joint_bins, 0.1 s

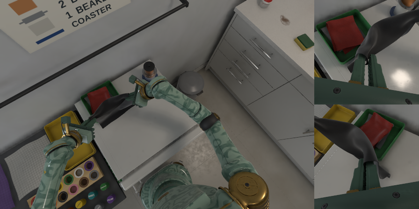R joints 54 24 -29 94 87 -97 21, 604 -120 1058, 45 54 -71, 73 -68 -6, 2. L joints 72 33 -59 93 90 -72 25, 604 74 1062, 45 -56 -70, -74 -67 6, 8. Torso joints 353. Base. Camera 307 -72 1795, 25 -18 -95, -58 -82 0

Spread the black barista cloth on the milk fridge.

126 129 127 131 129 127 137 0 127 129 127 131 128 127 137 15 128 128 128 128
